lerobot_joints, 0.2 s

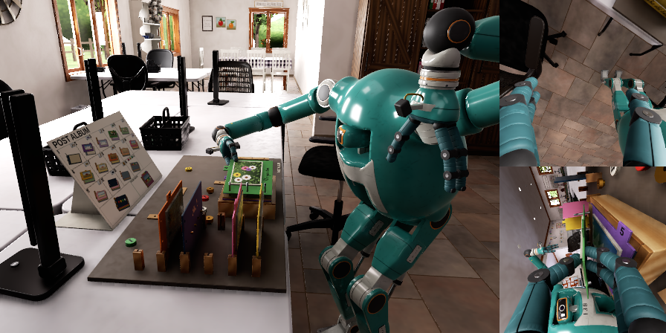R joints 37 67 -18 93 -31 66 -87, 472 -206 868, 5 99 -14, -10 -14 -99, 1, tips 0 -9 145, 12 9 146, -12 10 146. L joints 85 129 -42 120 -55 96 -66, 319 423 1053, 0 0 -100, 0 -100 0, 126, tips 0 75 145, 12 -74 147, -12 -74 147. Torso joints 393. Base. Camera 826 863 1275, -33 -87 -35, -94 35 1
{"right_j1.pos": 37.2, "right_j2.pos": 66.7, "right_j3.pos": -18.5, "right_j4.pos": 92.7, "right_j5.pos": -31.5, "right_j6.pos": 65.9, "right_j7.pos": -87.0, "right_grip.pos": 1, "right_thumb_x.pos": 0.0, "right_thumb_y.pos": -9.2, "right_thumb_z.pos": 144.8, "right_index_x.pos": 11.5, "right_index_y.pos": 9.1, "right_index_z.pos": 145.9, "right_middle_x.pos": -11.5, "right_middle_y.pos": 9.5, "right_middle_z.pos": 145.6, "left_j1.pos": 85.4, "left_j2.pos": 129.5, "left_j3.pos": -41.9, "left_j4.pos": 119.9, "left_j5.pos": -55.4, "left_j6.pos": 96.3, "left_j7.pos": -66.1, "left_grip.pos": 100, "left_thumb_x.pos": 0.0, "left_thumb_y.pos": 75.1, "left_thumb_z.pos": 145.4, "left_index_x.pos": 11.5, "left_index_y.pos": -74.0, "left_index_z.pos": 146.6, "left_middle_x.pos": -11.5, "left_middle_y.pos": -74.0, "left_middle_z.pos": 146.6, "t1.pos": 392.6, "forward.pos": 0.0, "left.pos": 0.0, "turn_left.pos": 0.0}

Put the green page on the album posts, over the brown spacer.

{"right_j1.pos": 37.1, "right_j2.pos": 65.9, "right_j3.pos": -18.9, "right_j4.pos": 91.8, "right_j5.pos": -31.9, "right_j6.pos": 66.3, "right_j7.pos": -87.8, "right_grip.pos": 0, "right_thumb_x.pos": 0.0, "right_thumb_y.pos": 20.6, "right_thumb_z.pos": 126.1, "right_index_x.pos": 11.5, "right_index_y.pos": -15.3, "right_index_z.pos": 133.0, "right_middle_x.pos": -11.5, "right_middle_y.pos": -15.0, "right_middle_z.pos": 132.7, "left_j1.pos": 85.4, "left_j2.pos": 129.5, "left_j3.pos": -41.9, "left_j4.pos": 119.9, "left_j5.pos": -55.4, "left_j6.pos": 96.3, "left_j7.pos": -66.1, "left_grip.pos": 100, "left_thumb_x.pos": 0.0, "left_thumb_y.pos": 75.1, "left_thumb_z.pos": 145.4, "left_index_x.pos": 11.5, "left_index_y.pos": -74.0, "left_index_z.pos": 146.6, "left_middle_x.pos": -11.5, "left_middle_y.pos": -74.0, "left_middle_z.pos": 146.6, "t1.pos": 392.6, "forward.pos": 0.0, "left.pos": 0.0, "turn_left.pos": 0.0}
